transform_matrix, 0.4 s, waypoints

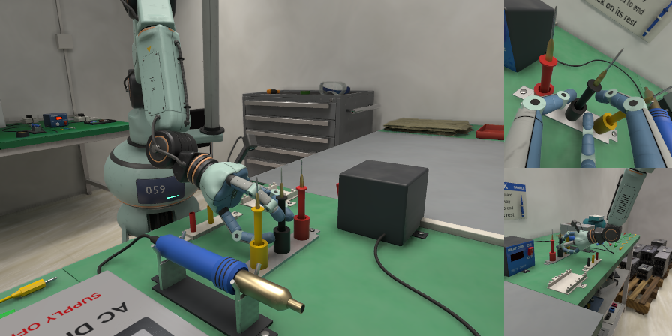R 636 127 59, 77 52 -37, 54 -84 -5, 35, tips 0 -28 146, 19 10 146, -23 13 145. Base. Camera 1110 -83 288, -91 33 -26, 35 94 -3
matrix: 0.334 0.542 0.771 0.636 0.164 -0.839 0.519 0.127 0.928 -0.047 -0.369 0.059; gripper: 0.035; thumb: 0.000 -0.028 0.146; index: 0.019 0.010 0.146; middle: -0.023 0.013 0.145
base: 0.000 0.000 0.000

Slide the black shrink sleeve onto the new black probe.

matrix: 0.462 0.326 0.825 0.542 0.130 -0.945 0.300 0.097 0.877 -0.031 -0.479 0.096; gripper: 0.032; thumb: 0.000 -0.024 0.146; index: 0.020 0.011 0.147; middle: -0.021 0.012 0.146
